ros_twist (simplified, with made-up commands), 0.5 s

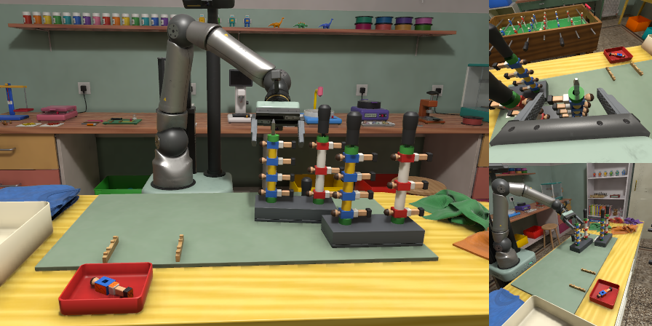R 481 318 205, 81 -9 -57, -11 -99 0, 103. Base. Camera 1364 186 393, -96 6 -27, 6 100 1

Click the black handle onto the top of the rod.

twist: {linear: {x: -0.051, y: 0.006, z: 0.013}, angular: {x: 0.00, y: 0.00, z: 0.00}}
gripper: {position: 0.103}
cmd_vel: {linear: {x: 0.000, y: 0.000}, angular: {z: 0.000}}
